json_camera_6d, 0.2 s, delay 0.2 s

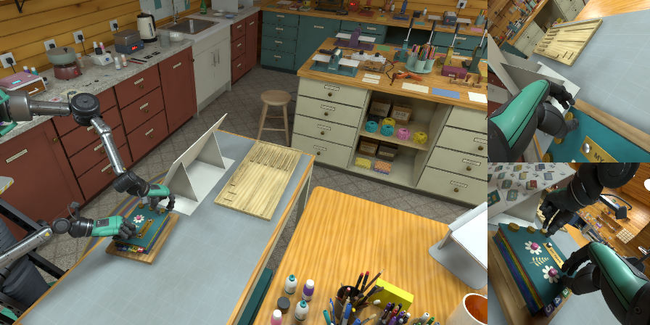R -408 259 1120, 40 64 66, 86 -51 -2, 3, tips 14 38 124, 23 56 126, 6 56 126, -10 40 66, -21 39 60. L -308 183 1220, 0 79 62, -76 40 -51, 27, tips 15 -25 124, 24 -67 125, 6 -67 125, -10 -40 65, -21 -39 58. Base. Camera 977, 1 -79 -61
{"right": {"position": [-0.408, 0.259, 1.120], "rotation": [-0.320, -0.573, 0.755, 0.859, -0.512, -0.025], "gripper": 0.003, "thumb": [0.014, 0.038, 0.124], "index": [0.023, 0.056, 0.126], "middle": [0.006, 0.056, 0.126], "ring": [-0.010, 0.040, 0.066], "little": [-0.021, 0.039, 0.060]}, "left": {"position": [-0.308, 0.183, 1.220], "rotation": [0.651, 0.469, -0.597, -0.759, 0.402, -0.512], "gripper": 0.027, "thumb": [0.015, -0.025, 0.124], "index": [0.024, -0.067, 0.125], "middle": [0.006, -0.067, 0.125], "ring": [-0.010, -0.040, 0.065], "little": [-0.021, -0.039, 0.058]}, "base": [0.000, 0.000, 0.000]}

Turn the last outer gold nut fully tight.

{"right": {"position": [-0.408, 0.268, 1.123], "rotation": [-0.317, -0.570, 0.758, 0.864, -0.504, -0.018], "gripper": 0.018, "thumb": [0.011, 0.023, 0.128], "index": [0.023, 0.055, 0.125], "middle": [0.006, 0.055, 0.126], "ring": [-0.010, 0.041, 0.066], "little": [-0.021, 0.039, 0.060]}, "left": {"position": [-0.309, 0.186, 1.221], "rotation": [0.950, 0.195, -0.245, -0.313, 0.588, -0.746], "gripper": 0.020, "thumb": [0.015, -0.027, 0.124], "index": [0.024, -0.063, 0.125], "middle": [0.006, -0.062, 0.126], "ring": [-0.010, -0.041, 0.066], "little": [-0.021, -0.039, 0.060]}, "base": [0.000, 0.000, 0.000]}
